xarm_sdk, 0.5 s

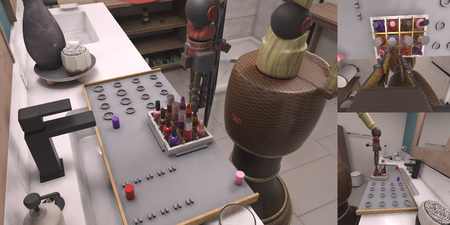R 451 42 147, 0 0 -100, -15 -99 0, 22. Base. Camera 874 585 648, -40 -67 -63, -86 52 0
arm.set_servo_cartesian([451.2, 42.3, 147.5, -180.0, 0.1, -8.4])
arm.set_gripper_position(140)
base.move(0.0, 0.0, 0.0)

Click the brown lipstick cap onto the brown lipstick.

arm.set_servo_cartesian([449.7, 42.7, 126.9, -179.9, 0.0, -8.3])
arm.set_gripper_position(78)
base.move(-0.1, 0.1, 0.0)
